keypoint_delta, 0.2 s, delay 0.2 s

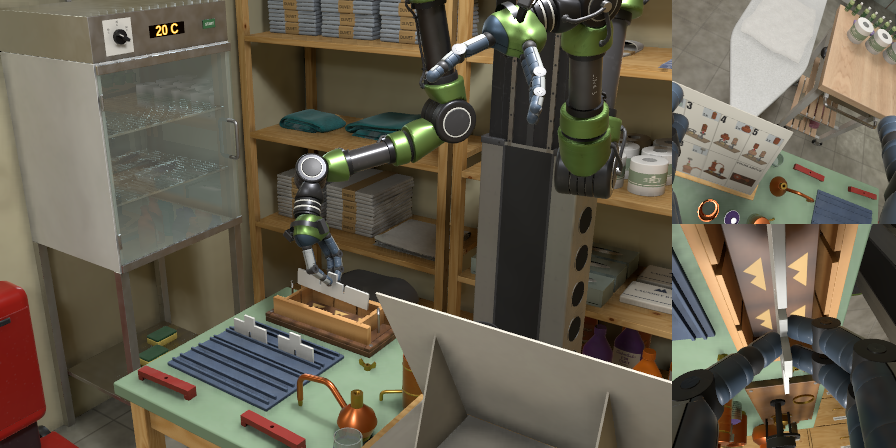R -27 726 1557, 36 92 -17, 58 -7 82, 0, tips 0 -8 145, 12 8 146, -12 8 147. L 200 216 1060, -47 59 -66, -88 -28 38, 126, tips 0 75 145, 12 -74 147, -12 -74 147. Base. Camera 1626, -1 36 93, 100 2 0

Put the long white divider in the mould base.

R500506499503499504502498504t500515492i500489495m500488494 L500500500i500500500m500500500 B500500500
